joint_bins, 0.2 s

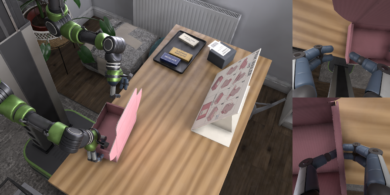R joints -4 -6 93 42 -80 73, 464 -118 829, 27 5 -96, 18 -98 0, 4, tips 0 -11 128, 12 10 130, -12 10 130. L joints -4 -19 123 36 -81 101, 402 141 942, 24 4 -97, 17 -99 0, 35, tips 0 27 129, 12 -25 131, -12 -25 131. Torso joints 732. Base. Camera 850 -451 1900, -28 53 -80, 86 51 3

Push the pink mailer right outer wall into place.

127 129 127 128 129 130 0 128 128 128 128 128 128 128 128 128 128 128 128 128 128 128 71 128 128 128 128 128 128 128 128 128 128 128 128 128
